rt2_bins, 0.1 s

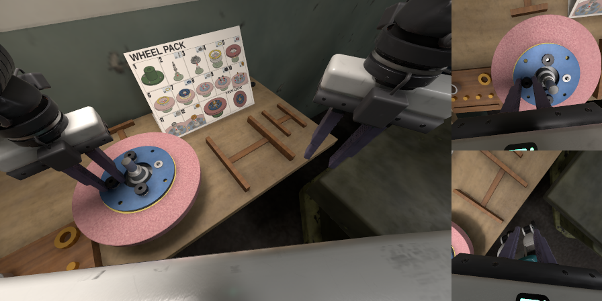R 300 -210 222, 0 0 -100, -54 -84 0, 35. L 325 236 148, 0 0 -100, 51 -86 0, 27. Base. Head -5 54. Camera 143 -7 481, 58 -6 -81, -9 -100 0

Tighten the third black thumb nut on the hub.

0 128 128 128 128 128 128 185 128 128 128 128 129 107 214 128 128 128 128 128
